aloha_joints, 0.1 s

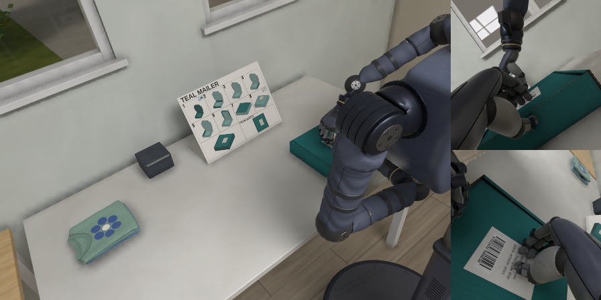R joints 82 28 -118 93 114 -30 -55, 447 -27 73, 1 -1 -100, -15 99 -1, 10, tips 16 34 124, 21 59 125, 4 60 125, -12 62 122, -28 64 110. L joints 4 11 -90 97 -82 -85 94, 309 -70 66, 75 -6 -66, -65 4 -75, 26, tips 15 -27 124, 21 -67 126, 4 -67 125, -12 -68 122, -27 -70 109. Torso joints 784. Base. Camera -322 664 902, 74 -24 -63, -41 -90 -14
[0.067, 0.193, -1.570, 1.691, -1.439, -1.487, 1.647, 0.27, 0.015, -0.027, 0.124, 0.021, -0.067, 0.126, 0.004, -0.067, 0.125, -0.012, -0.068, 0.122, -0.027, -0.070, 0.109, 1.433, 0.491, -2.067, 1.623, 1.993, -0.529, -0.961, 0.11, 0.016, 0.034, 0.124, 0.021, 0.059, 0.125, 0.004, 0.060, 0.125, -0.012, 0.062, 0.122, -0.028, 0.064, 0.110, 0.784, 0.000, 0.000, 0.000]

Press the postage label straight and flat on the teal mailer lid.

[0.068, 0.193, -1.569, 1.692, -1.437, -1.486, 1.645, 0.27, 0.015, -0.027, 0.124, 0.021, -0.067, 0.126, 0.004, -0.068, 0.125, -0.012, -0.068, 0.122, -0.028, -0.070, 0.109, 1.435, 0.502, -2.099, 1.667, 1.955, -0.498, -0.922, 0.16, 0.016, 0.032, 0.125, 0.021, 0.063, 0.127, 0.004, 0.062, 0.126, -0.012, 0.062, 0.122, -0.028, 0.064, 0.110, 0.784, 0.000, 0.000, 0.000]
